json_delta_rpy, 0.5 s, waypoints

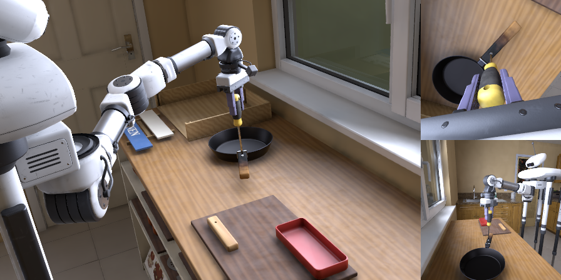R 829 318 227, 1 0 -100, -91 -41 -1, 32. Base. Camera 74 -891 760, 43 81 -40, 85 -52 -12

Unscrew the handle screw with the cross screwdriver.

{"arm": {"position": {"x": -1.1, "y": 0.5, "z": -4.7}, "rotation": {"roll": 0.6, "pitch": 0.0, "yaw": -48.4}, "grip": 0.21}, "base": {"forward": 0.1, "left": -0.7, "turn_left": 0.0}}
